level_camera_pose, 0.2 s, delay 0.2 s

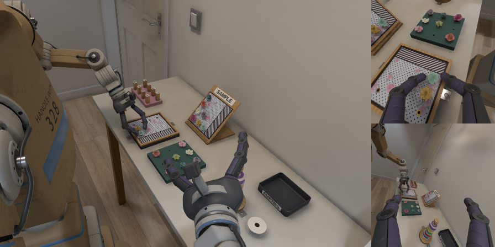R 53 345 377, -3 7 100, 90 -43 6, 126, tips 0 -74 146, 0 74 147. L -146 673 851, 54 77 -35, -56 1 -83, 29, tips 0 23 146, 0 -22 147. Base. Camera 718, 3 60 80, 100 -5 0
R513586344497507600590457506126t500500500i500500500 L464668463554577465444501417029t500500500i500500500 B500500500

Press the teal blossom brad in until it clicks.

L464667463554577465444501417013t500491500i500509500
